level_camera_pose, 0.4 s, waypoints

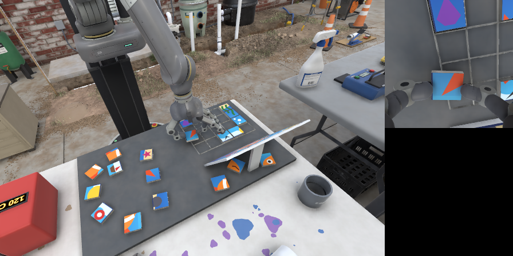R -47 538 533, 6 100 2, 97 -6 24, 39, tips 0 -35 158, 30 115 165, 0 27 161, -30 114 165. Base. Camera 590, -6 69 73, 100 8 0
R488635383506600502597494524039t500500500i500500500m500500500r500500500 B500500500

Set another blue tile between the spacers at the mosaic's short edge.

R493637386506600503590493544024t500503499i500500501m500496499
